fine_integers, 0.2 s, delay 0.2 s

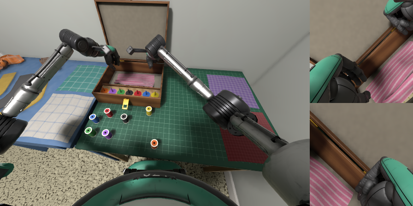R 660 27 97, 10 2 -99, 99 10 11, 0, tips 21 44 80, 17 48 125, 6 44 75, -10 40 66, -23 39 60. L 616 213 139, 14 -3 -99, -93 33 -14, 19, tips 15 -30 125, 21 -64 125, 4 -64 125, -13 -64 122, -28 -65 110. Base. Head 0 48. Camera 132 0 483, 57 0 -82, 0 -100 0
66036,2658,9737,20621,22795,1281,0,2066,4447,8018,1715,4808,12452,612,4370,7477,-1008,3992,6582,-2264,3881,6002,61602,21264,13879,-17626,24820,-1613,1868,1496,-2991,12451,2088,-6353,12531,405,-6366,12545,-1253,-6389,12172,-2777,-6524,10969,0,0,0,-3,8395

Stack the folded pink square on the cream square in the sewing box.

66970,2508,6848,20646,22752,1332,0,2062,4454,8002,1720,4854,12492,614,4373,7473,-1010,3992,6572,-2262,3882,5993,61597,21260,13878,-17627,24823,-1616,1865,1493,-3002,12451,2088,-6353,12464,407,-6384,12552,-1249,-6353,12190,-2769,-6531,10967,5,0,0,-8,8394
